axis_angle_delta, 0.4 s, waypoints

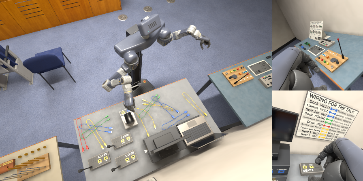R 412 -469 429, 47 -3 -88, 61 -71 34, 16, tips 15 25 125, 15 69 126, 7 44 74, -10 40 66, -21 39 59. L 411 469 431, 47 3 -88, -61 -72 -34, 17, tips 15 -24 124, 15 -69 125, 6 -44 74, -10 -40 66, -21 -39 59. Base. Camera 671 -679 1477, -32 28 -90, 67 74 0

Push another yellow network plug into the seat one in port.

right position: -0.2 0.3 0.1; rotation: -0.67 -0.67 -0.33 0.1; gripper: 1.6; thumb: 0.0 0.0 0.0; index: 0.0 0.0 0.0; middle: 0.0 0.0 -0.1; ring: 0.0 0.0 0.0; little: 0.0 0.0 0.0
left position: -0.2 0.3 0.0; gripper: 1.7; thumb: 0.0 0.0 0.0; index: 0.0 0.0 0.0; middle: 0.0 0.0 0.0; ring: 0.0 0.0 0.0; little: 0.0 0.0 0.0
base: 1.2 -2.6 -3.7
